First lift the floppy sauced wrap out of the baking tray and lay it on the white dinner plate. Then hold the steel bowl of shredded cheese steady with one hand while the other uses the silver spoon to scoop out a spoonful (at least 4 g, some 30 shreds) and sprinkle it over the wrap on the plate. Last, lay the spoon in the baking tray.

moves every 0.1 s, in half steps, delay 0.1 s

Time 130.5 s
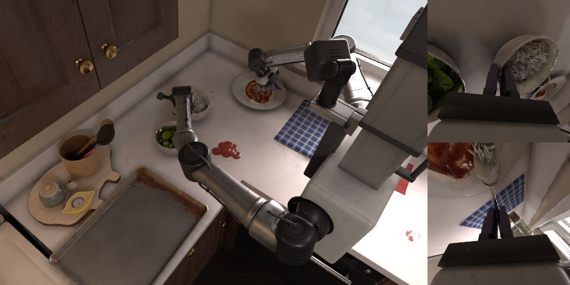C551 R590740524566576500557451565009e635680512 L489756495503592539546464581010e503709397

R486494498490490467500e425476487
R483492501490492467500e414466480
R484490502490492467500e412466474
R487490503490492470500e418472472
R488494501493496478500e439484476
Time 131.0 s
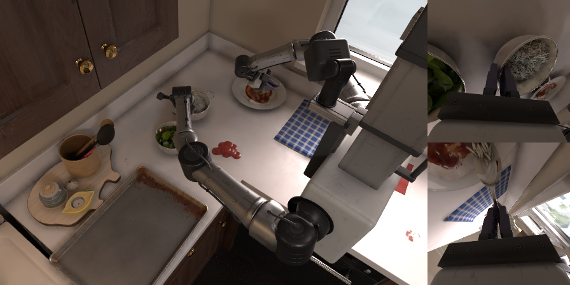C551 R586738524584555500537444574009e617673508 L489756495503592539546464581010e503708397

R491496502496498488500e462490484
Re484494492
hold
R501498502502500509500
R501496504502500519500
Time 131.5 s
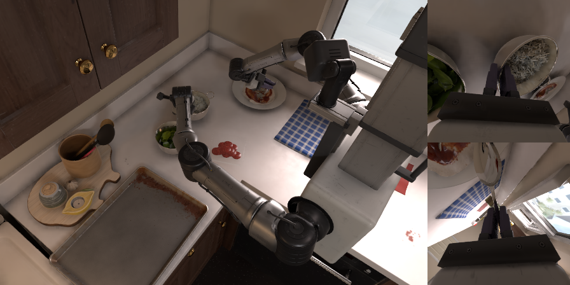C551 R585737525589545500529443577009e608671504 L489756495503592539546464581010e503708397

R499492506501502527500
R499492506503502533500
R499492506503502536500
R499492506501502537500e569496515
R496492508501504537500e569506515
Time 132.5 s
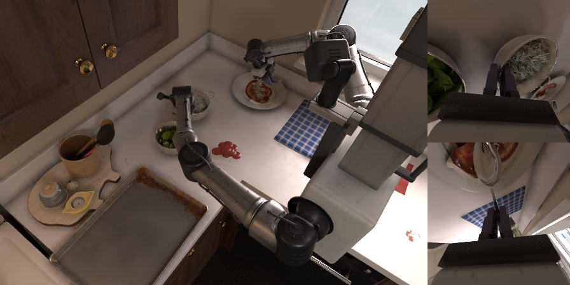C551 R581735528544590499560471575009e638670510 L489756495503592539546464581010e503708397

R479502512501500537500
R480502510498500537500e546528505
R480502510500498536500e546534505
R482502509500498533500e541524501
R485500507500500526500
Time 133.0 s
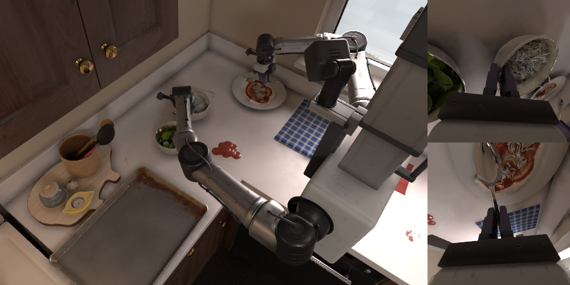C551 R576735531511599500565493576009e649676511 L489756495503592539546464581010e503708397

R491500505499500516500
R497500502501500507500
hold
hold
R494500492501498502500 L498500501502500499518
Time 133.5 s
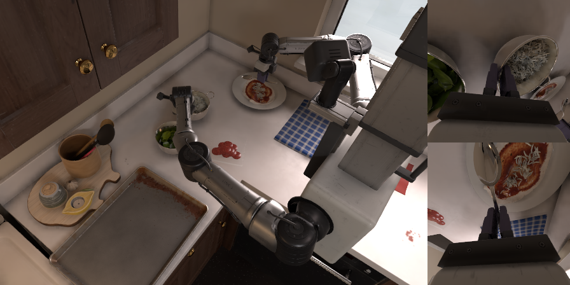C551 R574736532501600499566500576009e652677511 L489756495503592539546464581010e503709397

R488502481501496504500
R480504467502492506500
R470504455503490508500 L500500500
R459506441505486509500 L502498499
R451506429504482512500e476492501 L500494497
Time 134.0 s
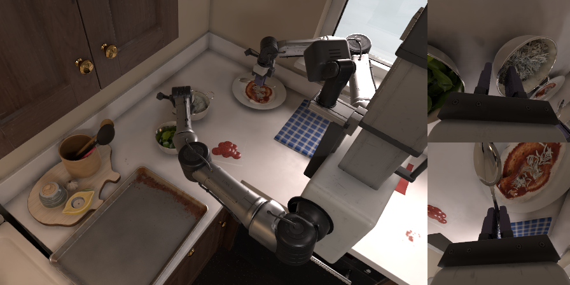C551 R570736525497600501561501579009e651677511 L489756496503592540546463581028e503709397

R447506422504480512500 L498484494
R446506418505480514500 L499474488
R445508416505482514500 L498462481501502502500
R445508416504482515500 L497452470500502503500
R445508419504480515500e450494498 L493450455496504505500
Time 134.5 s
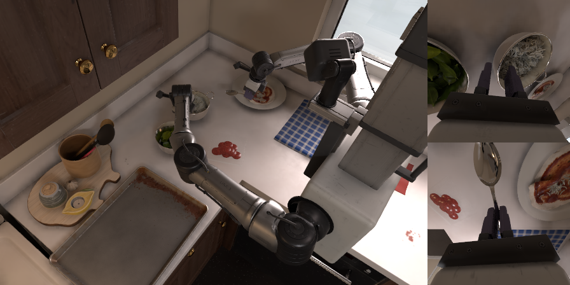C551 R556738504485599505546503589009e642676512 L489751493503592540547463580028e498706394

R445506419505480514500e444490496 L492454438496508508500
R445506416505480514500e437492493 L489460417493512513500e441470427
R444508414505480514500 L486468400491516517500e441464414
R445508416505480514500 L484470391490520520500e446468410
R446506418504480512500 L483472387489520521500e453474407
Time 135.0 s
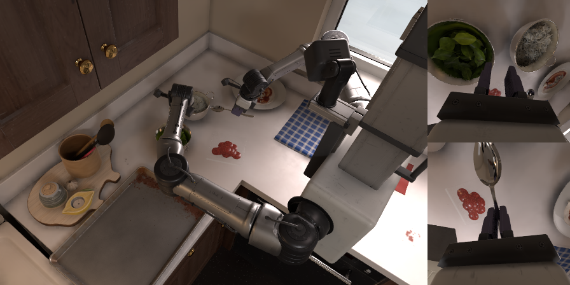C551 R541740481471596505528503596009e626674510 L486739474496593536557473577028e484699376

R448506419504482512500 L485474385489520521500e459472405
R450506425505482514500 L485474385489520521500
R457506435504484512500 L486478397490518520500
R467502447502488509500 L490478415491516517500
R477502464502492506500 L491486439491512512500
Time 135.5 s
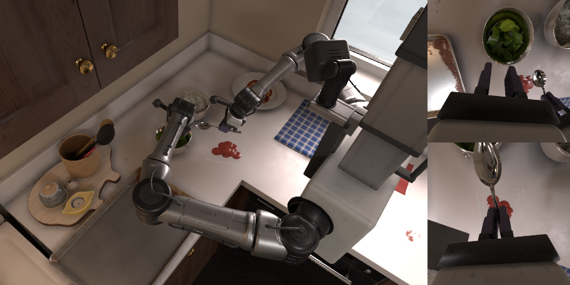C551 R526742459459591503510501599009e606676505 L482731442482594529575494566028e474691347

R484500477501494504500 L493492462495506506500
R491500489 L498498481498502504500
hold
L500500500
hold
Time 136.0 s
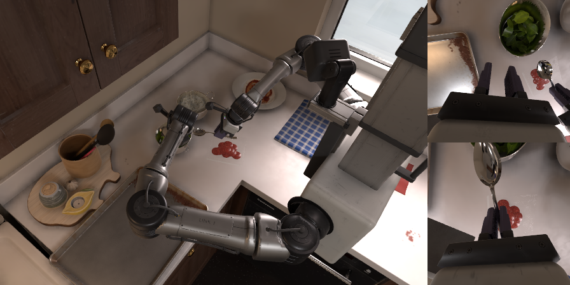C551 R523742454457590502507501600009e603676503 L481729434478594527578500563028e473690343

hold
B500505500
B499514500
B498525500
B498535500
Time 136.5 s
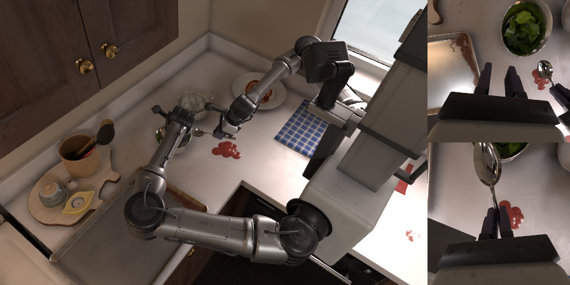C551 R522742452457590502507501600009e602676502 L479729432478594527577500563028e471690341

B497544499
B496552499
B496558500
B495562500
B495565499
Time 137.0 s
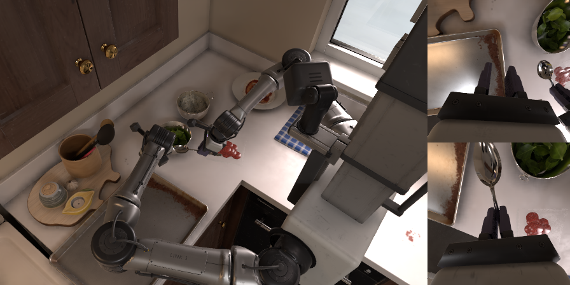C551 R506742430457590502507501600009e588676482 L463729410478594527578500563028e457690321

B495567499
B495568500
B495566500
B495563499
B496559499
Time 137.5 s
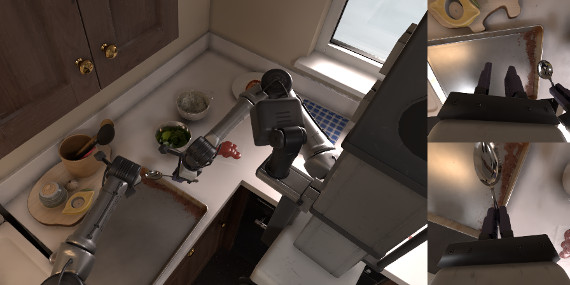C551 R484742400457590502507501600009e566676452 L442729380478594527578500563028e435690291

B496552500
B496545500
B498537500
B498527500
B498517500
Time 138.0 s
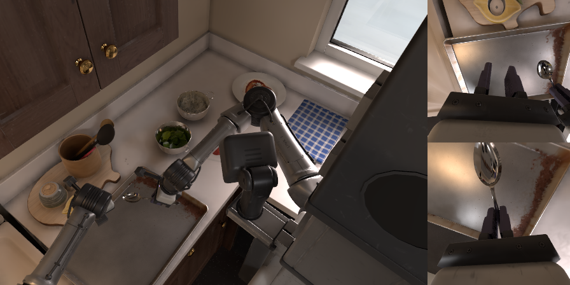C551 R469743380457590502507501600009e550676430 L427729360478594527578500563028e419690270

B500508499
hold
hold
hold
hold
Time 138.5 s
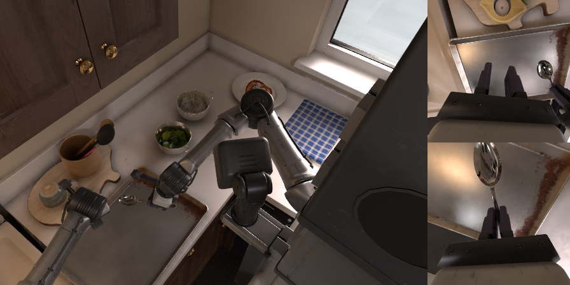C551 R468742378457590502507501600009e548676426 L426729358478594527578500563028e417690266

hold
hold
hold
R500508500
R500518500
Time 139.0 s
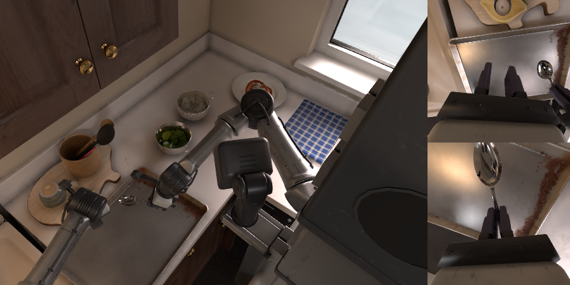C551 R468743378457590502507501600009e548677426 L425729358478594527578500563028e417690266

R500534500
R500548500
R500558500
R502564499e485536497
R502562499
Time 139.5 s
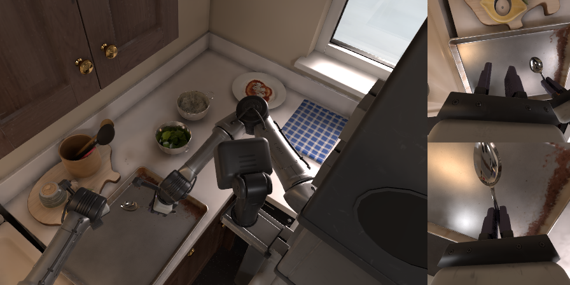C551 R468755378457590502507501600009e546684427 L425729358478594527578500563028e416690266

R500554500
R500542500
R500530500
R500522500503500500500
R500516500
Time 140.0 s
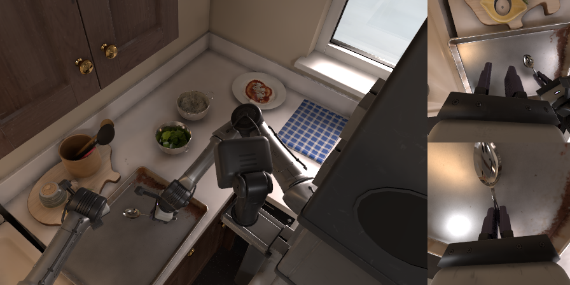C551 R468767378457590503507501600009e544692426 L425729358478594527578500563028e416689266

R500512500500500500500
R500508500500500500526
R500506500500500500500
hold
hold
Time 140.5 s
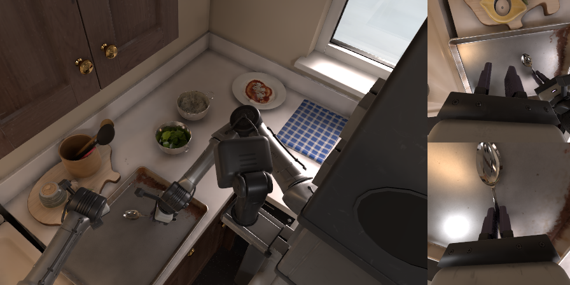C551 R468768377457590503507500600008e544694426 L425729358478594527578500563028e416689266

hold
hold
hold
hold
R502506503
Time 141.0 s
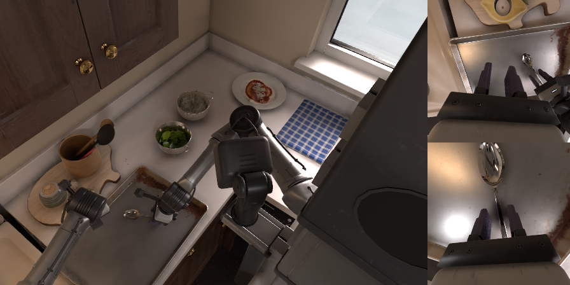C551 R468768377457590503507500600034e543694426 L425729358478594527578500563028e416689266

hold
hold
hold
hold
hold
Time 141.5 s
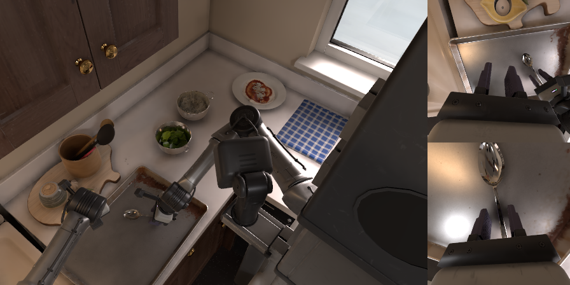C551 R468768377457590503507500600034e543694426 L425729358478594527578500563028e416689266

hold
hold
hold
R502504503
R504498502
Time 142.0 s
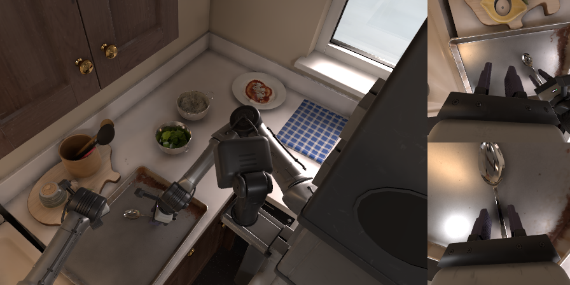C551 R468768377457590503507500600034e544694426 L425729358478594527578500563028e416689266

R504490502
R506472501e507476502 Le500498500
R510458500e511466504
R517444499e522460508
R526432498e526454508
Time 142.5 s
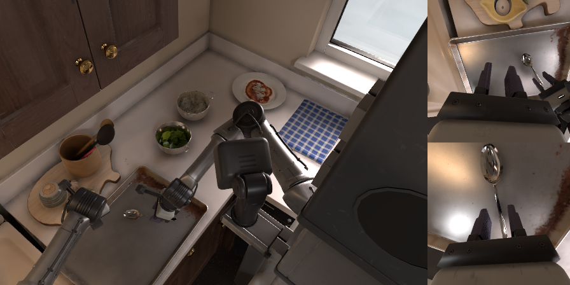C551 R470762377457590503507500600035e545690426 L425729358478594527578500563028e417689266

R535426496e536448510
R540424497e540450509
R542430498e542456508
R536438497e536458505
R526456498
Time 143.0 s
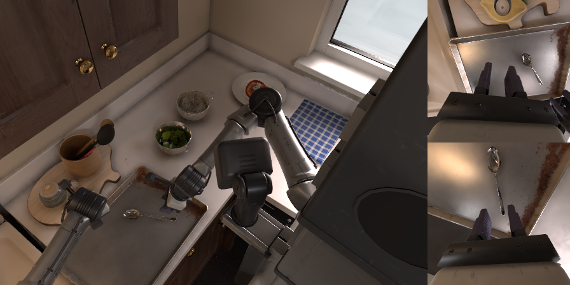C551 R480742377457590503507500600035e555677429 L425729358478594527578500563028e417689266

R517472499
R509486498
hold
hold
hold
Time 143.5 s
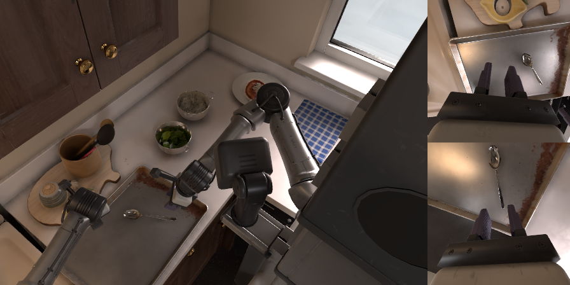C551 R483736376457590503507500600035e559672430 L425729358478594527578500563028e417689266

hold
hold
hold
hold
hold
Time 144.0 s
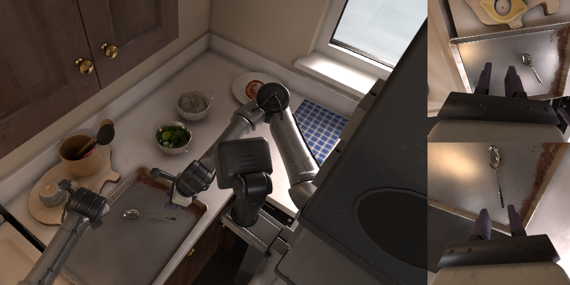C551 R483737376457590503507500600035e559672429 L425729358478594527578500563028e417689266

hold
hold
hold
hold
hold
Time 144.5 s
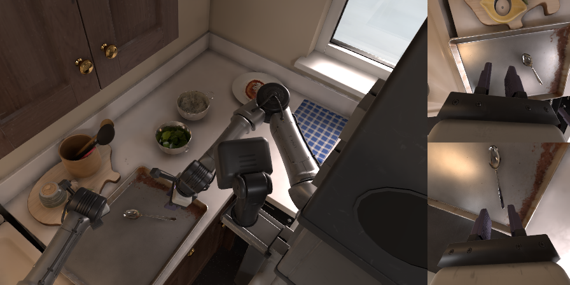C551 R483737376457590503507500600035e559672429 L425729358478594527578500563028e417689266

done
